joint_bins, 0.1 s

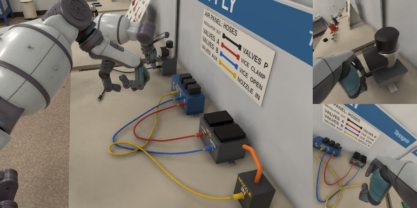R joints 152 70 -88 115 -103 93 -120, 678 -377 287, 0 0 -100, 95 -31 0, 14, tips 24 34 133, 26 82 135, 8 54 93. L joints 130 21 -98 56 70 -93 123, 998 204 33, 15 -19 -97, -9 -98 18, 0, tips 20 -48 133, 28 -68 135, 9 -56 79. Torso joints 305. Base. Camera 515 -1001 678, 31 76 -56, 92 -38 -1

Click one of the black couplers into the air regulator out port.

128 128 128 128 128 128 128 30 128 128 128 128 128 128 128 128 128 128 130 128 132 128 127 130 0 128 128 128 128 128 128 128 128 128 128 128 128 128
